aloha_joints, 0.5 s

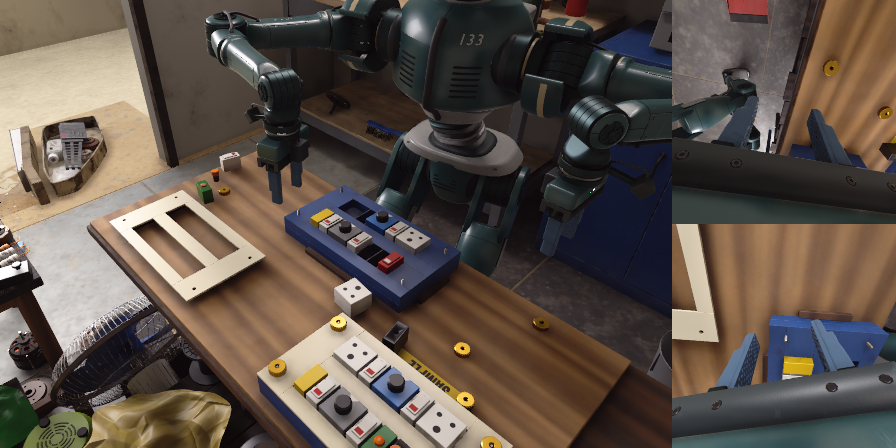R joints 93 41 -92 108 -88 89 -30, 436 -151 105, 1 0 -100, -99 -11 -1, 59. L joints 129 83 -122 129 -83 92 -57, 328 341 136, 0 0 -100, 98 -20 0, 56. Torso joints 350. Base. Camera 1070 424 672, -64 -46 -61, -58 81 0
[2.249, 1.453, -2.137, 2.244, -1.450, 1.608, -0.999, 0.51, 1.624, 0.720, -1.611, 1.882, -1.543, 1.546, -0.523, 0.53, 0.350, 0.000, 0.000, 0.000]

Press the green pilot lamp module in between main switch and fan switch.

[2.250, 1.452, -2.136, 2.244, -1.449, 1.608, -0.998, 0.51, 1.606, 0.999, -1.592, 1.825, -1.558, 1.567, -1.433, 0.53, 0.350, 0.000, 0.000, 0.000]
